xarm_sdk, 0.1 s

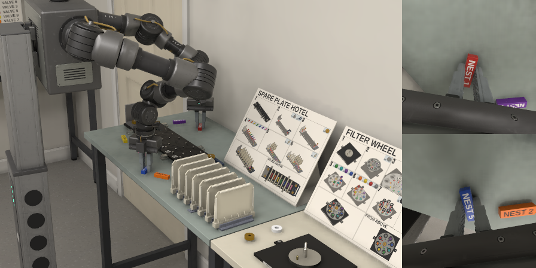R 281 -161 14, 0 0 -100, 71 -71 0, 15. L 630 155 16, 0 0 -100, -87 50 0, 15. Base. Camera -341 -2093 947, 37 85 -37, 92 -40 0
right.set_servo_cartesian([280.5, -160.9, 14.2, 179.9, 0.1, 45.1])
right.set_gripper_position(120)
left.set_servo_cartesian([629.5, 155.3, 15.9, 179.8, 0.2, -119.8])
left.set_gripper_position(116)
base.move(0.0, 0.0, 0.0)

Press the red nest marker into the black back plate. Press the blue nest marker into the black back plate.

right.set_servo_cartesian([280.8, -160.8, 14.3, 179.9, 0.1, 45.1])
right.set_gripper_position(0)
left.set_servo_cartesian([629.7, 155.5, 14.9, 179.8, 0.3, -119.8])
left.set_gripper_position(0)
base.move(0.1, 0.0, 0.0)
